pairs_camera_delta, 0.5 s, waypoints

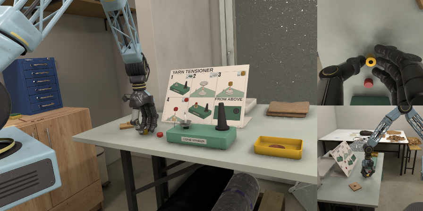R -65 104 1033, 10 98 19, 56 -22 80, 21, tips 0 -21 175, 30 17 177, 0 22 178, -30 16 177. Camera 321, -10 -98 -19

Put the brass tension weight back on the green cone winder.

position x=-6 y=-66 z=-13 grip=-15 thumb thumb_x=+0 thumb_y=+5 thumb_z=-1 index index_x=+0 index_y=+0 index_z=+0 middle middle_x=+0 middle_y=-8 middle_z=-2 ring ring_x=+0 ring_y=+0 ring_z=+0
